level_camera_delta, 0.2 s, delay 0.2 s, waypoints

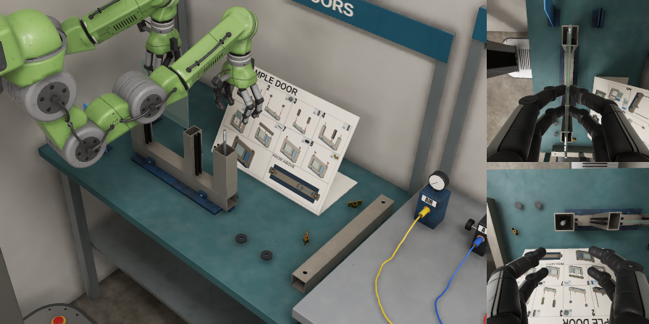R -6 1058 1477, -1 100 -1, -75 0 66, 64, tips 18 -41 147, 18 40 146, -18 40 146, -18 -41 147. L -206 1023 1579, -4 100 1, 67 2 74, 0, tips 18 6 146, 18 -8 146, -18 -8 146, -18 6 146. Base. Camera 2121, 1 64 77, 100 -1 0

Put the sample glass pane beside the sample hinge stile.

R500500499500500499500t500500500i500500500m500500500r500500500 L496506504498500497500t500469479i500544465m500543466r500460467 B500500500
